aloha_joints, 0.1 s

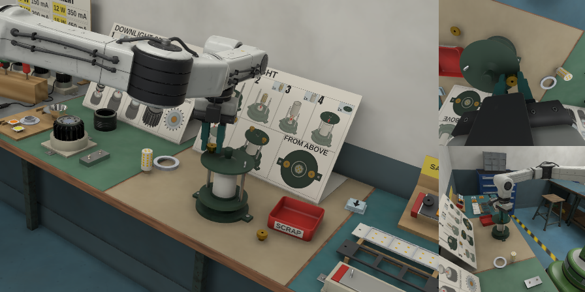R joints 83 84 -97 84 -95 82 -14, 739 -323 1006, 0 0 -100, -27 96 1, 25. Torso joints 521. Camera -275 -771 1552, 83 35 -44, 43 -90 10
[1.441, 1.464, -1.696, 1.457, -1.658, 1.438, -0.244, 0.26, 0.521]

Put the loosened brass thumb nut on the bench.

[1.438, 1.480, -1.710, 1.457, -1.643, 1.427, -0.722, 0.00, 0.521]
